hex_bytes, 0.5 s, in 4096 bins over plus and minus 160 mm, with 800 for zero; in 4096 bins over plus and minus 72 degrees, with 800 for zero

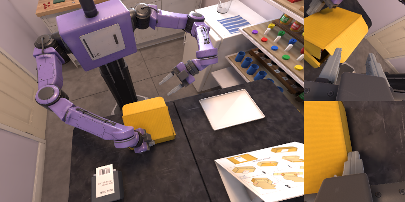R -53 691 175, 41 91 10, 23 1 -97, 0. L 27 513 375, -79 54 -30, -58 -49 65, 50. Base. Camera 760, -6 85 52, 100 7 0

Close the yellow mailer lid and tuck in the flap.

800800800800800800FFF984851ADE942609AB3785800800800
